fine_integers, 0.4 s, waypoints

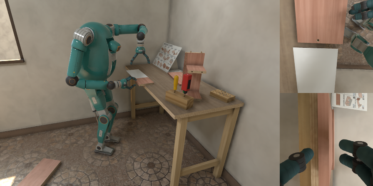R 318 -3 777, 68 73 -10, 6 8 99, 36, tips 0 -27 146, 12 26 147, -12 26 147. L 352 101 933, -1 0 -100, -87 -50 1, 126, tips 0 86 139, 12 -85 140, -12 -84 140. Base. Camera 647 -1424 1325, -17 90 -41, 98 19 1
31788,-260,77681,7267,18867,16968,3582,0,-2693,14585,1152,2582,14681,-1151,2617,14656,35226,10082,93325,27126,-15751,-125,12610,0,8606,13888,1152,-8458,14043,-1151,-8425,14008,0,0,0

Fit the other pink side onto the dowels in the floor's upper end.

35421,3905,77022,6861,17846,17787,3404,0,-2544,14540,1151,2565,14685,-1151,2599,14660,35298,10044,93266,27124,-15751,-145,12610,0,8621,13844,1152,-8449,14052,-1151,-8431,13981,8,-8,1
